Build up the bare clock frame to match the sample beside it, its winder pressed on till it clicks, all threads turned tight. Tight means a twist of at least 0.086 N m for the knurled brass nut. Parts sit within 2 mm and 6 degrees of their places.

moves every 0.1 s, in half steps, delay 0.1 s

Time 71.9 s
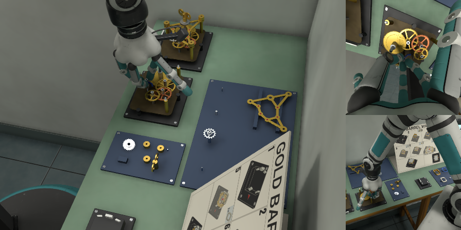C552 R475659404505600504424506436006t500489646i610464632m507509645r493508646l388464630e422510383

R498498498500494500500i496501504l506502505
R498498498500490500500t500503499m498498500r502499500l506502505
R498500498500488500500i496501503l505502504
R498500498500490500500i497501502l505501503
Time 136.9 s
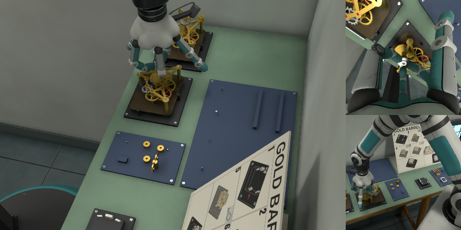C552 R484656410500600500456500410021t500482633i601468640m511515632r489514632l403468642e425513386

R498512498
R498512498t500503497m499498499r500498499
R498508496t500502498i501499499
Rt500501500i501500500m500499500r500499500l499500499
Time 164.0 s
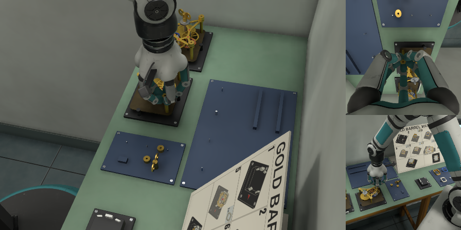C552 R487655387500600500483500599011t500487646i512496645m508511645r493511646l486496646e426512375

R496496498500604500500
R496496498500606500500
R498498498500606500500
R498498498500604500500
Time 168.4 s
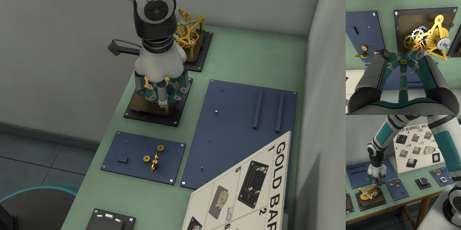C552 R487655386500600500587500550015t500484646i515495645m509512645r491513646l486495646e426512375

R498498498500396500500
R498498498500396500500
R498498498500396500500m499497498r502499499
R498498498500396500500
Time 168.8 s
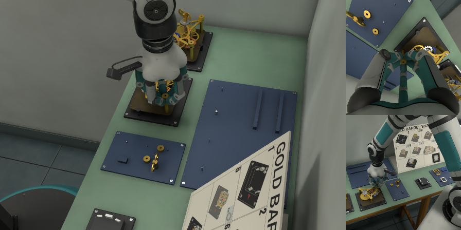C552 R487655386500600500526500597015t500484646i515495645m510511645r491513646l486495646e426512375

R498498498500394500500
R498498498500394500500
R498498498500396500500l500500499
R498498500500396500500r502498499
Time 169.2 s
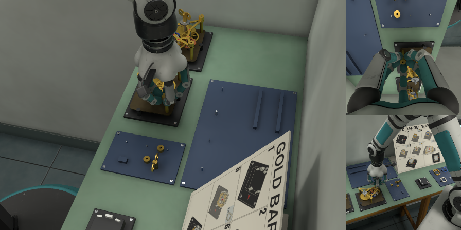C552 R487655386500600500449500586014t500484646i515495645m509510644r491513646l485494646e426512375

R498498500500396500500l501501499
R498498498500396500500t500502501i499500501m501504502r499501501l498501501
R498498498500396500500t500499501i498501501m502505503
R498498498500414500500r498501501l498500501
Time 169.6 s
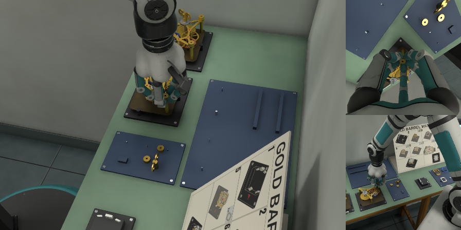C552 R487655386500600500403500525015t500484647i514495646m510512645r492513646l484495646e426512375

R498500498500456500500t500503499i499500499m499500500r501497499l502501499
Rt500507496i495501496m495494496r504493496l507502496
Rt500507497
Rt500504498i497501498m498497498r503496498l504501498
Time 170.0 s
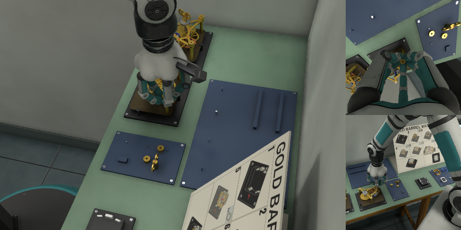C552 R487656386500600500400500505011t500485646i512496644m507510644r492511645l486495645e426512375

R498496500502520498500t500505498m499498499r503496497l504501498
R498496500500560498500i497501498
R498498498500592500500i496501498m498498499r502495497
R498498498500604500500t500506497i495502498m497497498r503494497l505501498
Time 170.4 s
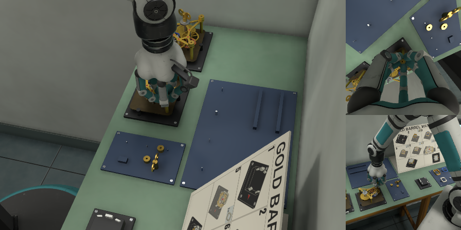C552 R487656387500600500410500544011t500486646i513496645m508510644r493511645l486496645e426512375

R498496498500606500500l506501498
R498498498500604500500m497497498r503493496l506500497
R498498498500604500500
R498498498500604500500
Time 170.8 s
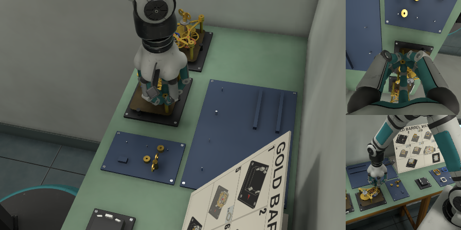C552 R487655387500600500468500595011t500486646i512496645m508510644r492511646l486496645e426512375

R498498498500604500500
R498498496500606500500
R498498496500606500500
R498496496502604500500
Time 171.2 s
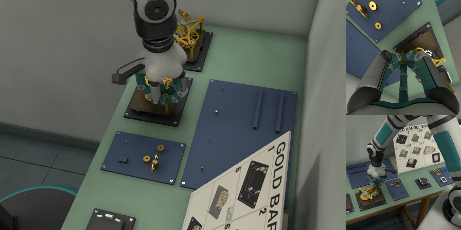C552 R487656387500600500545500589011t500487646i512497645m508510645r492512646l486496645e426512375

R498496496502604500500m496496497r504492495
R496498496500604500500
R496498496500604500500
R496498496500606500500
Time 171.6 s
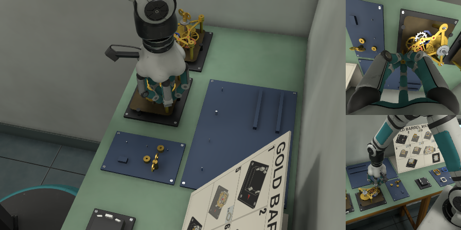C552 R488655387500600500595500532011t500487646i512497645m508510645r492512646l486496644e426512375

R496498496500606500500
R496498496500604500500m495496496l504500498
R496498496500604500500
R496498498500604500500
